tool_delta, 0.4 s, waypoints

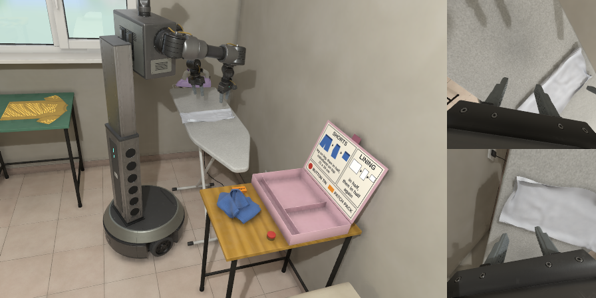R 83 867 2017, -2 99 14, -60 10 -79, 55. L -91 867 2083, 21 98 3, 79 -15 -60, 55. Base. Camera 1049, 5 53 85, 100 -9 0

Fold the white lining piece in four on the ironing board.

R500500500 L500500500500500500500 B500500404
